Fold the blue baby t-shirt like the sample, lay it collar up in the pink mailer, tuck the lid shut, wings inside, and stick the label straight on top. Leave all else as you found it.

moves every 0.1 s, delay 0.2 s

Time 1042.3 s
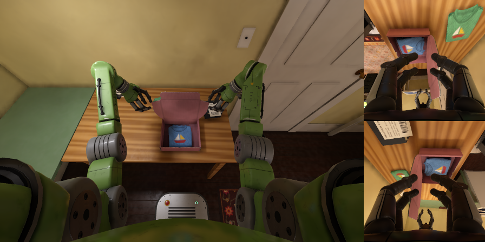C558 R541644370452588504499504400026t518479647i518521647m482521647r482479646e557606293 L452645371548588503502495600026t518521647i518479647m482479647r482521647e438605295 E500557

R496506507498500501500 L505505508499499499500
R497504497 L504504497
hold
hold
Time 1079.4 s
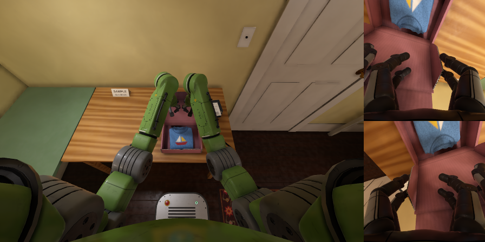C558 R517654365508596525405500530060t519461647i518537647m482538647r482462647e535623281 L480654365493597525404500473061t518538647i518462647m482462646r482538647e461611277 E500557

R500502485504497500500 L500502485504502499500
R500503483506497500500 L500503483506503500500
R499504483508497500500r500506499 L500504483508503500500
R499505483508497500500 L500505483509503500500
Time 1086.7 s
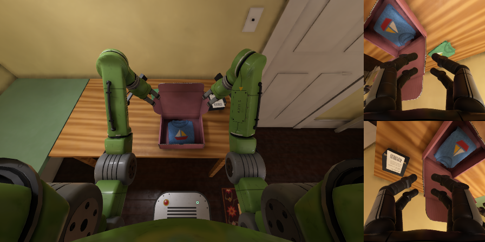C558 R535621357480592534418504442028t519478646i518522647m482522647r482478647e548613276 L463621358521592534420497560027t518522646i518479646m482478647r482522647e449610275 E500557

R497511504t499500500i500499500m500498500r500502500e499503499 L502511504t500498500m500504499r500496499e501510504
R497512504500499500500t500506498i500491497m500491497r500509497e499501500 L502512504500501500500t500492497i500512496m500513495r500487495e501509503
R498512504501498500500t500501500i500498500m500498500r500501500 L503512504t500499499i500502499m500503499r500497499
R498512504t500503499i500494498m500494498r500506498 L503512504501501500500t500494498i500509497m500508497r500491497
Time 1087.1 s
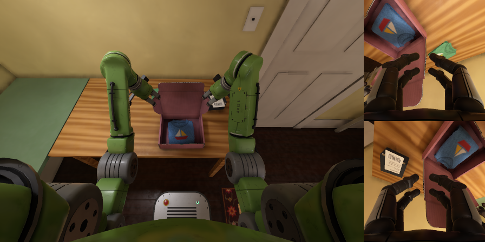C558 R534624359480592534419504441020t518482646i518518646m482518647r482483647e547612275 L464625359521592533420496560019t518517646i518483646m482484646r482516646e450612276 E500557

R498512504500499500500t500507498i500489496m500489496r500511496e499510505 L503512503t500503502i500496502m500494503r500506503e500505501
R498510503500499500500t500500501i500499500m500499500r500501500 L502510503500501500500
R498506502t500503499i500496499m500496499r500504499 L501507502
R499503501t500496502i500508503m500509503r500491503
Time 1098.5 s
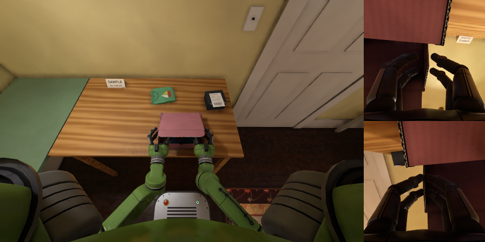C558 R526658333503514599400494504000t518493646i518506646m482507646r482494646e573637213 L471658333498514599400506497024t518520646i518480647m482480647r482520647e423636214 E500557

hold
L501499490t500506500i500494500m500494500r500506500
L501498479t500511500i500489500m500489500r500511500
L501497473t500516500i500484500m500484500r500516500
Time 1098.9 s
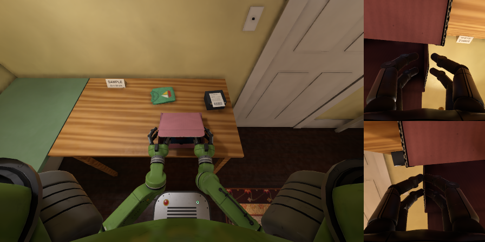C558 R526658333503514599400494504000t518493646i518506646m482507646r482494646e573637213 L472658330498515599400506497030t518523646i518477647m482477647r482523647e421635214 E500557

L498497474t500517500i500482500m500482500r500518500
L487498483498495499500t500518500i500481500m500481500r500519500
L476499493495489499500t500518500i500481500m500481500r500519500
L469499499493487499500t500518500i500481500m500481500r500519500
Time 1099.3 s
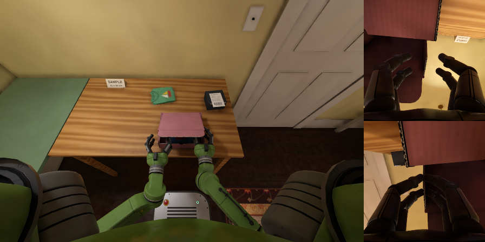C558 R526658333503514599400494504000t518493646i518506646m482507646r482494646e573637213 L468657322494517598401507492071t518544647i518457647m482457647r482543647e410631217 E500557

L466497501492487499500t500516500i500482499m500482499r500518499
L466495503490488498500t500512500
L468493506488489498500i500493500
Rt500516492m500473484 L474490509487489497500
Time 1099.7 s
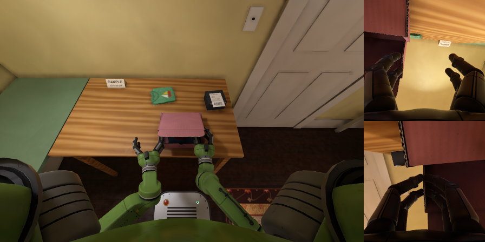C557 R526658333503514599400494504000t518493646i518506645m482507646r482494646e573637213 L455657322479528593403507476108t518562647i518439647m482435646r482562647e415629209 E500557

Ri500478488r500522487 L481488512487489497500t500500499m500512504
L490487518487493496500t500499500m500523508
Rt500514493i500476487 L497486525487497494500
L502484533487499494500m500505501
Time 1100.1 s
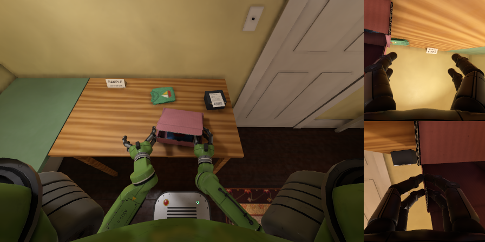C557 R526658333503514599400494504000t518494645i518507646m482509647r482496646e573637214 L446653327469547583407504462112t518564646i518436647m482433646r482564646e430632209 E500557

L503483540486500495500m500499500e537517560
L504483542486500495500e531512569
L504484538486500495500e524504569
R500500500 L504486529488503495500
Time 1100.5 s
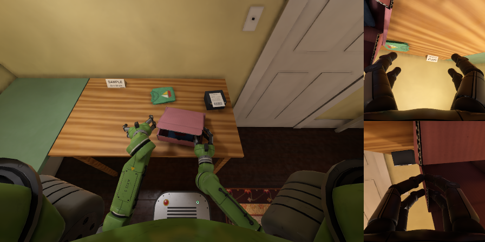C557 R526659333503514599400494504000t518494645i518507646m482508647r482496646e573637213 L447646343472564571408504461112t518563647i518436647m482437647r482564646e445638231 E500557

L504489520490506495500
L505491512492510495500
L507493508494513496500
L508494507496515495500
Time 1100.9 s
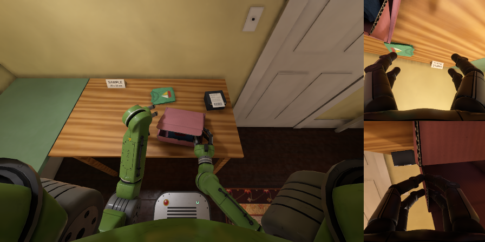C558 R526659333503514599400494504000t518494645i518507646m482508647r482496646e573637213 L450642353485577562404504471112t518563647i518436647m482437647r482564646e450637250 E500557

L509494506496515495500
L511494506496515495500
L513495505496515495500
L514495504496516495500
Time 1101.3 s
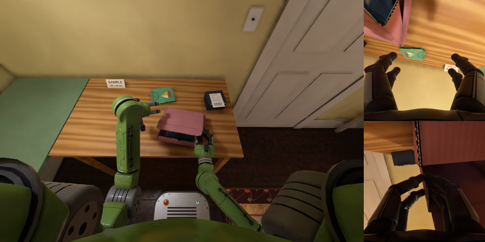C558 R526659333503514599400494504000t518494646i518507646m482509647r482496646e573637213 L456640356504581558401510493112t518563647i518436647m482436647r482564646e450634256 E500557

Ri500476486m500471483r500521488 L514495504496516495500
L515496504496515495500
L516496504496515495500
L517496504496515495500
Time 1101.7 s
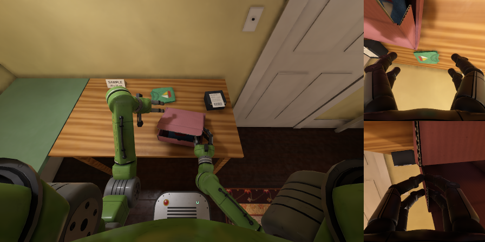C558 R526659333503514599400494504000t518494646i518507646m482508647r482495646e573637213 L462638357521583551402517513112t518563647i518436647m482436647r482564646e449631263 E500557

L517496504496515495500
L517497504496515496500
L517498504495515496500
L517498505496516495500
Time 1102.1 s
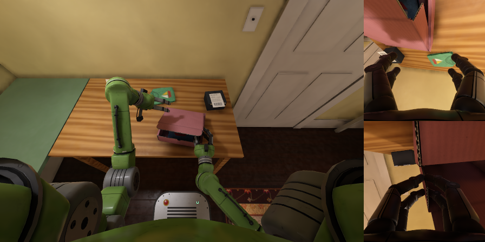C558 R526659333503514599400494504000t518494646i518507646m482508647r482495646e573637213 L470637359537584539409525533112t518563647i518436647m482436647r482564646e448627270 E500557

L516499505496516495500
L516501505496515495500
L517503505496515495500
L518506505496515495500
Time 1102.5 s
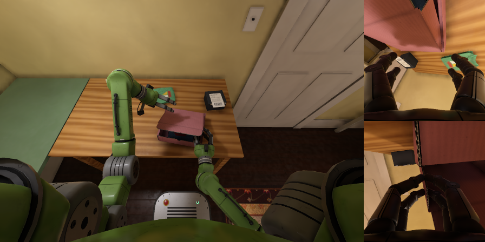C558 R526659333503514599400494504000t518494646i518507646m482508647r482495646e573637213 L478637361552583521423535554112t518563647i518436647m482436647r482564646e448622279 E500557

L518509506496515495500
L518511506496515495500
L519513506497515495500
L520516506497515495500
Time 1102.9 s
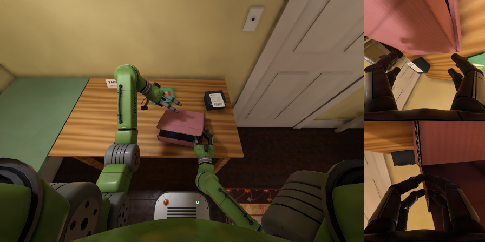C558 R526659333503515599400494504000t518494646i518507646m482508647r482495646e573637213 L487642364560580502440544567112t518563647i518436647m482436647r482564646e449618289 E500557

L520517506496515496500
L520518506496514496500
L520519506497514495500
L517516504498511496500
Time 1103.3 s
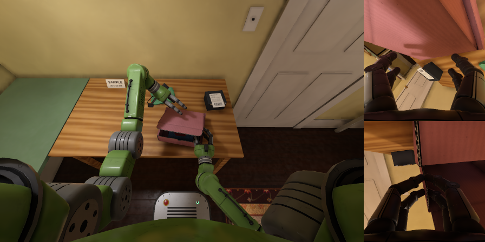C558 R526659333503515599400494504000t518494646i518507646m482508647r482495646e573637213 L496650366564575482460552575112t518563647i518436647m482436647r482564646e451614299 E500557

L512511503499508498500
L506505501
Rm500470482r500520489 L501500499500501500500
hold
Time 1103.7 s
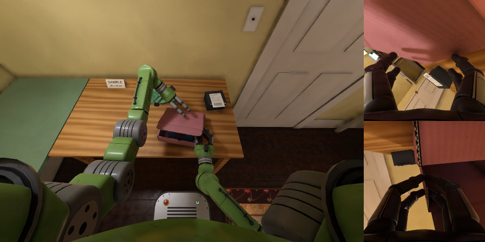C558 R526659333503514599400494504000t518494646i518507646m482508647r482495646e573637213 L500654367564572473470555578112t518563647i518436647m482436647r482564646e454610306 E500557

L499499499
hold
L500500500t500503500i500497500m500497500r500503500
L502500501t500505500i500496500m500496500r500504500
L504499503t500504500
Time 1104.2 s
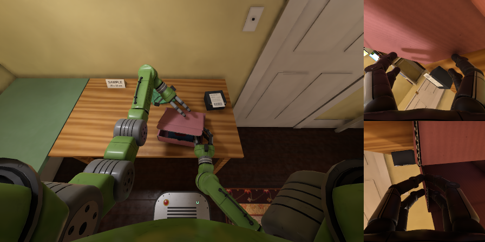C558 R526659333503514599400494504000t518494646i518507646m482508647r482495646e573637213 L500654367564572473470555578113t518564647i518435647m482436647r482564646e454610307 E500557

L507499504501500500500m500498500
L508500505
L508499505501500500500
L508499503502500501500
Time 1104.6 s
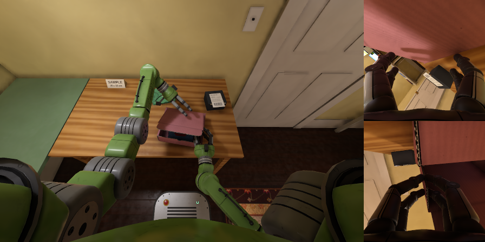C558 R526659333503514599400494504000t518494646i518507646m482508647r482495646e573637213 L503654369564572474470555578121t518568647i518432647m482432647r482568646e455609309 E500557

L508500501
L507502500
L507503499
L507505499501500500500
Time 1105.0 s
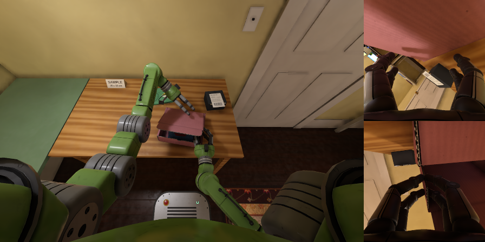C558 R526659333503514599400494504000t518494646i518507646m482508647r482495646e573637213 L506655370563573475470553579121t518568647i518432647m482432647r482568646e457609310 E500557

L506507498
L505508498501500500500
L504508497
L503508496
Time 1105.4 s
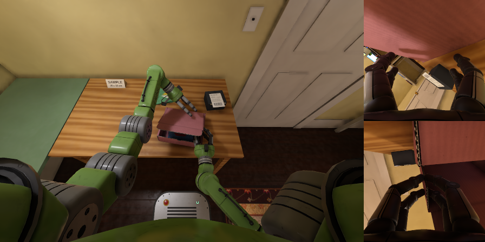C558 R526659333503514599400494504000t518494646i518507646m482508647r482495646e573637213 L509658370563573475470553580121t518568647i518432647m482432647r482568646e458610309 E500557

L502506496
L501504497
hold
L500500498
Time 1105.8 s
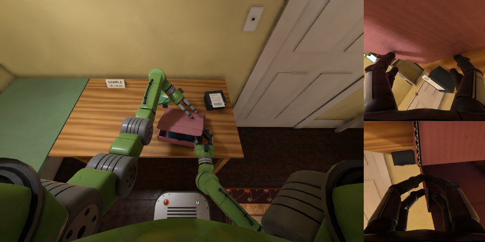C558 R526659333503514599400494504000t518494646i518507646m482508647r482495646e573637213 L510661369563573475470553580121t518568647i518432647m482432647r482568646e459612308 E500557

hold
Rt500513493m500470481
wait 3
L499499498
hold
hold
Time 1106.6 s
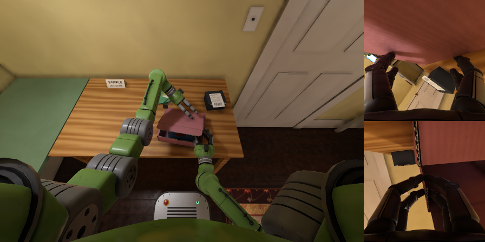C558 R526659333503514599400494504000t518493645i518507646m482508647r482495646e573637213 L510661369563573475470553580121t518568647i518432647m482432647r482568646e459612308 E500557

hold
Rt500507497i500487494m500484492r500510495 L500499499
Rt500499500i500499500m500499500r500501500
Ri500501500m500501500r500499500
Rt500499500i500502500m500501500r500499500
Rt500499499i500502499m500501499r500498499
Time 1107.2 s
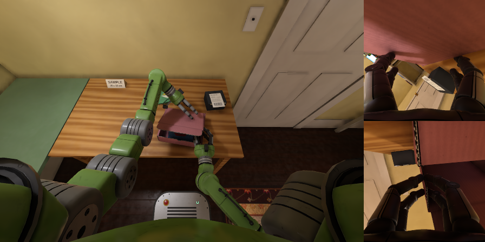C558 R526659333503514599400494504000t518491646i518508646m482510648r482494646e573637213 L510661369563573475470553580121t518568647i518432647m482432647r482568646e459612308 E500557

Rt500498499i500502499m500502499r500497499
Rt500490500i500508500m500508499r500489500
Rt500487501i500512501m500512499r500486501
Rt500491501m500509500
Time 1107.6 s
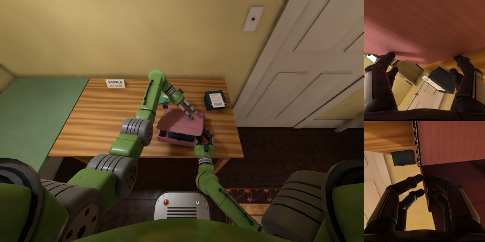C558 R526659333503514599400493504011t518485645i518513646m482515646r482488646e573637213 L510661369563573475470553580121t518568647i518432647m482432647r482568646e459612308 E500557

Rt500496501
hold
hold
hold
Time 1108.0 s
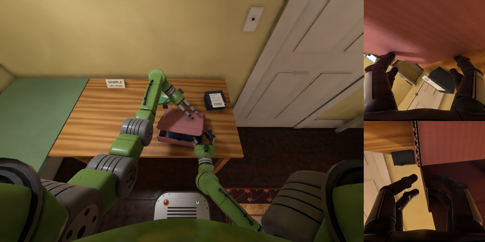C558 R526659333503514599400493504027t518479647i518521647m482522646r482479647e573637213 L510661369563573475470553580121t518568647i518432647m482432647r482568646e459612308 E500557

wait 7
R497499490500501500500t500494500i500506500m500505500r500495500
R494498480500502500500t500489500i500511500m500511500r500489500
R494498474500503500500t500489500i500511500r500489500
R497497472500504500500
R507497477498508500500
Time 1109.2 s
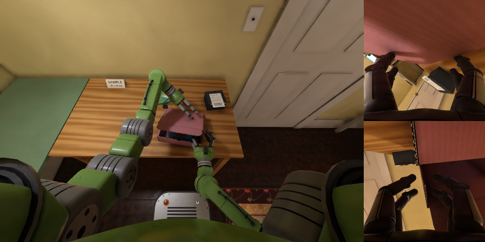C558 R525659327505514599400494506041t518471647i518528647m482528647r482472647e581636217 L510661369563573475470553580121t518568647i518432647m482432647r482568646e459612308 E500557

R519499484496511501500
R528499491494511501500m500501500
R535497496491511501500
R539493500488511502500
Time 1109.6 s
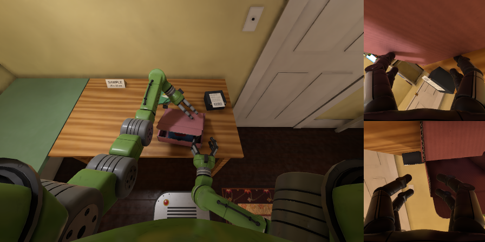C558 R532658318518520596402493520050t518467647i518533647m482533647r482467647e587634221 L510661368563573475470553580121t518568647i518432647m482432647r482568646e459612307 E500557

R538490503487510503500
R528487505487507503500
R518486505487504501500
R508485504489497497500
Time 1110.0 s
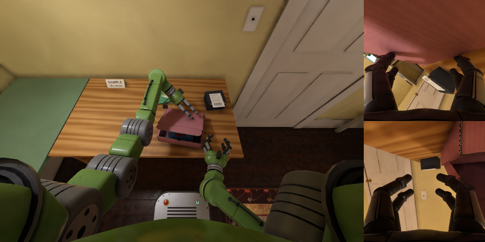C558 R548655320529539587406495534050t518467647i518533647m482533647r482467647e579631206 L510661369563573475470552580121t518568647i518432647m482432647r482568646e458612308 E500557

R502485504491491494500
R499483503492488493500
R498482502492487493500
R498481502492487492500
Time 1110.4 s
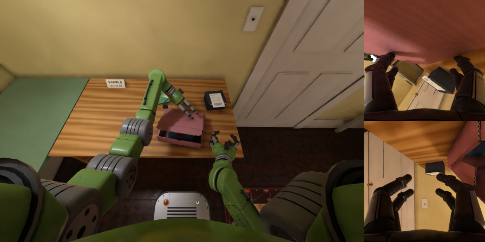C558 R550650321525549583404504527050t518467647i518533647m482533647r482467647e569630201 L510661369563573475470553580121t518568647i518432647m482432647r482568646e459612308 E500557

R497481503492487492500
R497482503492487492500
R496483503492487492500
R496483503491487492500
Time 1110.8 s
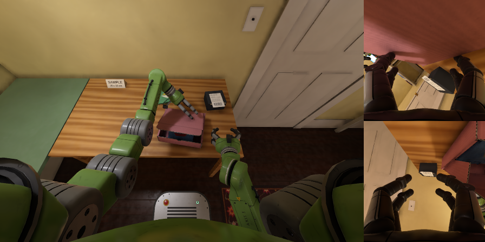C558 R549642323515557581402517507050t518467647i518533647m482533647r482467647e559631202 L510661369563573475470552580121t518568647i518432647m482432647r482568646e459612308 E500557

R495485503491487492500
R495487502492487493500
R494490501492487493500
R493491501492487492500
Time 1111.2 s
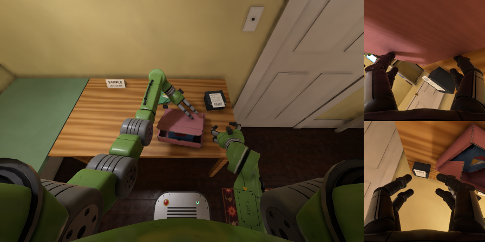C558 R547636324507566575405528485050t518467647i518533647m482533647r482467647e552632211 L510661369563573475470553580121t518568647i518432647m482432647r482568646e459612308 E500557

R491491501491487492500e495500529
R489492501491487492500
R487493501492487492500
R485493501492487493500e498494527 Le500501501
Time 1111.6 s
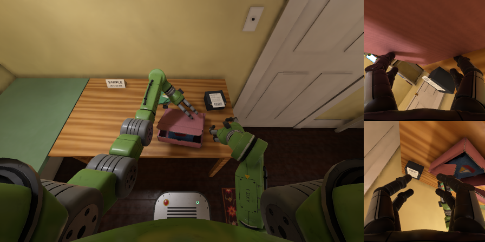C558 R543633325501574567414535463050t518467647i518533647m482533647r482467647e550631223 L510661369563573476470552580121t518568647i518432647m482432647r482568646e459612308 E500557

R484493501491487493500
R482494501491488492500
R480494501492488492500
R479494501492487493500
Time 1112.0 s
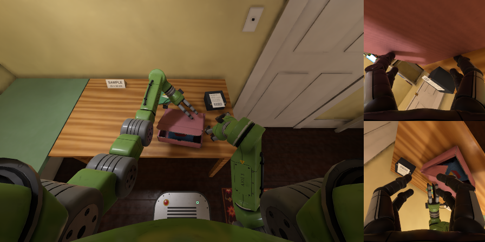C558 R535630325498584555429538440050t518467647i518533647m482533647r482467647e550627233 L510661369563574476470552580121t518568647i518432647m482432647r482568646e459612307 E500557

R478495500492487493500
R478497501492487493500
R477497502492487493500e492486522 Le500500501
R476498502493488493500e490489523 Le500501501
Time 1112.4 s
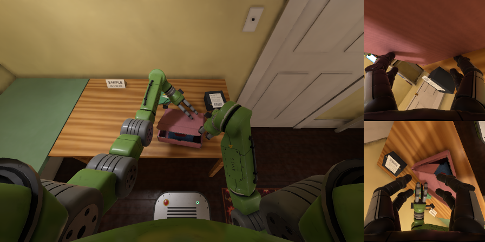C558 R526629326498590543447536423050t518467647i518533647m482533647r482467647e548619241 L510661368563573475470552580121t518568647i518432647m482432647r482568646e459613307 E500557

R475500503493489494500e489490522 Le500501501
R473502505494490495500e486492523 Le500501501
R470504507494491495500e484495525 Le500501501
R467507509495491495500e481495526
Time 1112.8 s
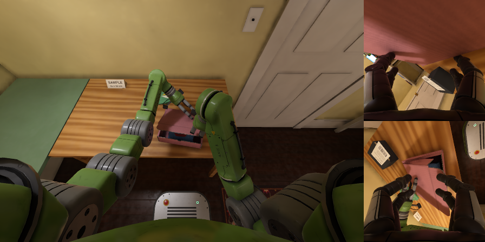C558 R515629328501594533464531412050t518467647i518533647m482533647r482467647e543615251 L510662368563573475470553580121t518568647i518432647m482432647r482568646e459614307 E500557

R466507510495491496500e480494524 Le500499501
R472507508496493497500
R480505505497495498500
R489502502499497499500
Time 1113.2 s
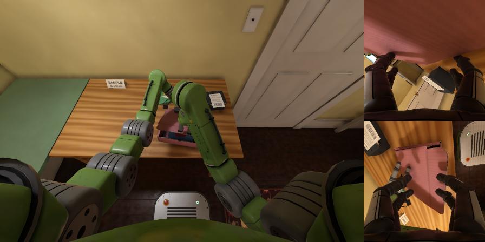C558 R503632331504597526476526406050t518467647i518533647m482533647r482467647e535612261 L510662368563573476470552580121t518568647i518432647m482432647r482568646e459614307 E500557

hold
hold
hold
R501501498
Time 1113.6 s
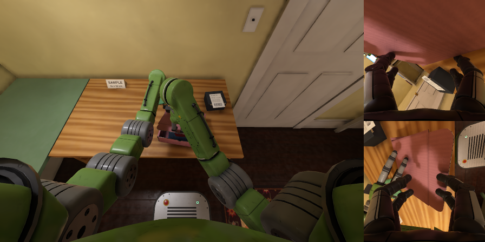C558 R499633333505597524480525405050t518467647i518533647m482533647r482467647e534611262 L510662368563573476470552580121t518568647i518432647m482432647r482568646e459614307 E500557

R500503498
R499505497 L499498498499500500500
R499505495
R500506494
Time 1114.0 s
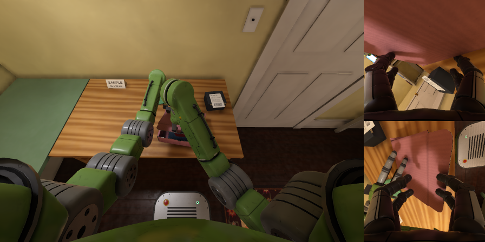C558 R499635332505597524480525405050t518467647i518533647m482533647r482467647e534613262 L510662368563573475470553579121t518568647i518432647m482432647r482568646e459614307 E500557

R500506495501500500500 L500499498499500500500
R500507495502500499500
R500508496503500499500
R499508496503500500500 L500500499501500500500
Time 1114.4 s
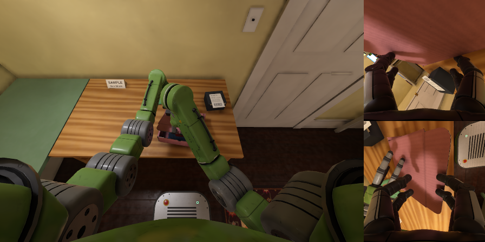C558 R498637330505597526480526405050t518467647i518532646m482533646r482467647e535615260 L510662368563573474470554579121t518569647i518432647m482432647r482568646e459613308 E500557

R499508496503500500500
R500508497504501499500i500501500e503507493 Le500500501
R500508497506501498500e504508492 L500499498
R500508497507501499500e504512491 L500499498501500500500e500500499
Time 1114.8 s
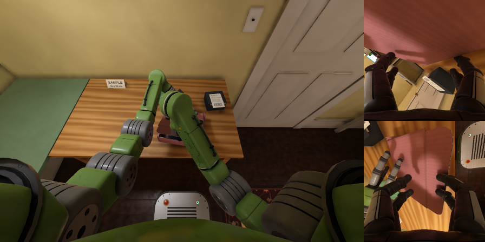C558 R498641329506595530480530407050t518467647i518532646m482533646r482467647e536619257 L510662368563573475470553579121t518568647i518432647m482432647r482568646e459614307 E500557

R500507498506501500500e504512494
R501505499505501500500e503508495
R501504499504501499500i500502501
R500502499
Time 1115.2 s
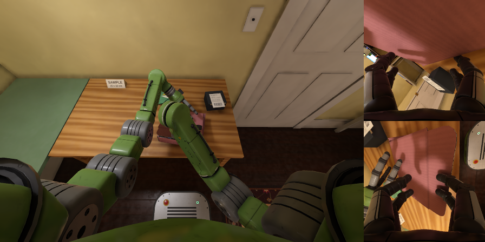C558 R498643329508592538479538410049t518467647i518532646m482533646r482467647e538623254 L510661368563573475470553580121t518568647i518432647m482432647r482568646e459614307 E500557

hold
hold
R500497498t500503500i500498500m500497500r500503500
R500494497t500505500i500495500m500495500r500505500
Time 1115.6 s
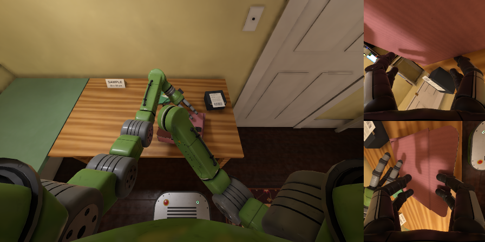C558 R498643329509591540479541411050t518467647i518533647m482533646r482467647e538623254 L510661368563573475470553580121t518568647i518432647m482432647r482568646e459613307 E500557

R499492495t500505500i500495500r500505500
R499491493t500505500i500495500m500495500r500505500
R498493491499500502500t500506500i500494500m500495500r500505500
R498496490497501503500t500506500i500494500m500495500r500505500
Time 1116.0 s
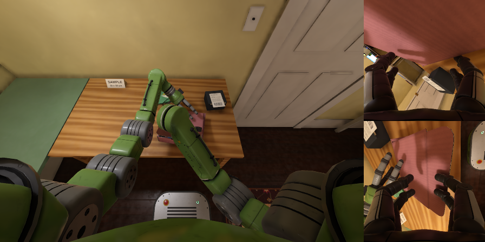C558 R498640327508591540479541411039t518473647i518527647m482528647r482472647e538621253 L510661368563573475470553579121t518568647i518432647m482432647r482568646e459613307 E500557

R498498489496501503500t500506500i500494500m500495500r500505500
R497498489496501503500t500506500i500494500m500495500r500505500
R495498488496500503500t500506500i500494500m500495500r500505500
R495499487495500503500t500506500i500494500m500495500r500505500
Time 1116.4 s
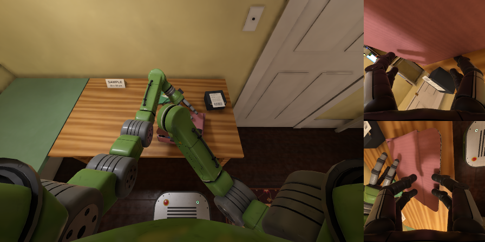C558 R496639323504594535476535409024t518481647i518520647m482522646r482478647e539620252 L510661368563573475470553579121t518568647i518432647m482432647r482568646e459613307 E500557

R496499487495501503500t500505500i500494500m500495500r500505500
R496499487496501503500t500505500i500494500m500495500r500505500
R495499488496500503500t500505500i500494500m500495500r500505500
R494501489496500503500t500505500i500494500m500495500r500505500
